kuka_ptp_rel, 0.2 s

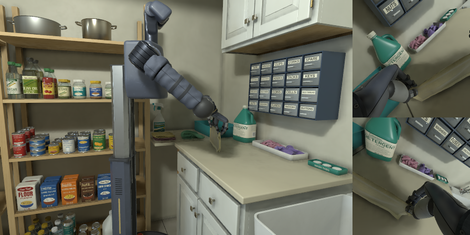R joints 50 -3 -85 89 14 -83 83, 446 171 1030, -2 10 -99, 99 14 -1, 0, tips 15 38 125, 22 53 126, 4 53 125, -13 47 122, -28 49 110. L joints 65 87 -105 119 23 -33 81, 419 385 1032, 2 -11 -99, -99 -13 0, 1, tips 16 -34 125, 22 -50 125, 4 -50 125, -13 -47 122, -27 -49 109. Torso joints 921. Base. Camera 288 -1078 1286, -9 99 -13, 100 10 1

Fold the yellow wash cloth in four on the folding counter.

R: PTP_REL {A1 1.40, A2 -0.50, A3 -1.49, A4 -3.70, A5 1.52, A6 2.88, A7 1.32}
R: GRIP(0.0)
L: PTP_REL {A1 0.02, A2 -3.18, A3 0.07, A4 -4.24, A5 2.61, A6 1.74, A7 -2.20}
L: GRIP(0.0)
